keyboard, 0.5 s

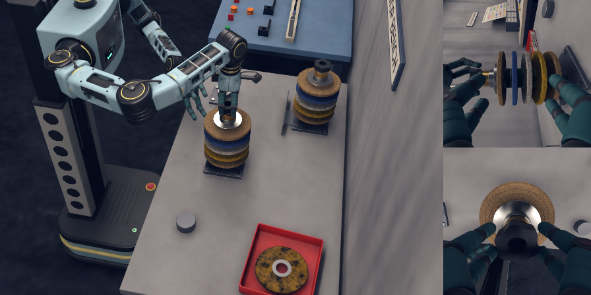R 44 1027 1146, 0 100 0, -9 0 -100, 52, tips 18 -34 131, 19 34 131, -19 34 131, -19 -34 131. L -50 1136 1262, 39 5 -92, -2 100 5, 79, tips 19 48 131, 19 -47 131, -19 -47 131, -19 48 131. Base. Camera 1291, 2 73 69, 100 -2 0

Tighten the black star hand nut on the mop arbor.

R> a1 q59
